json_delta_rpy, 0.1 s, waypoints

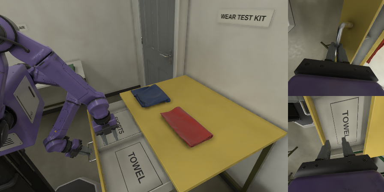R 412 -208 977, 7 0 -100, 100 0 7, 38. L 276 -34 765, 67 0 -74, 74 0 67, 12. Base. Camera 395 -724 1502, 31 79 -53, 91 -40 -8

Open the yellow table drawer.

{"right": {"position": {"x": 0.5, "y": -0.4, "z": -0.3}}, "left": {"position": {"x": -13.4, "y": -0.6, "z": -2.0}, "rotation": {"roll": 0.3, "pitch": 0.5, "yaw": -0.5}, "grip": 0.00}}
